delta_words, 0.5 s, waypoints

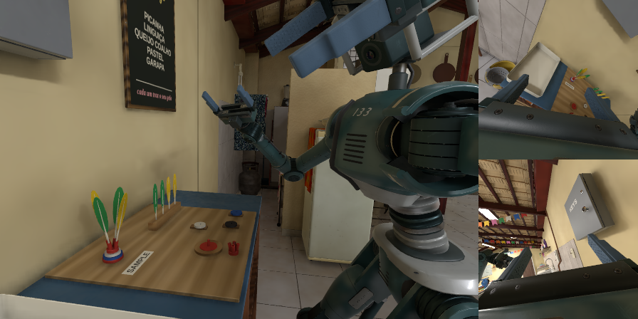R -50 -72 730, -46 -56 -68, -86 11 50, 110. L 49 -71 266, -81 57 14, -9 -36 93, 110. Base. Camera 396, 0 16 99, 100 -3 0

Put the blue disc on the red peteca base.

R left 66 down 123 away 93 tipnear 6 cw 33 tipright 25 L right 0 B500500500
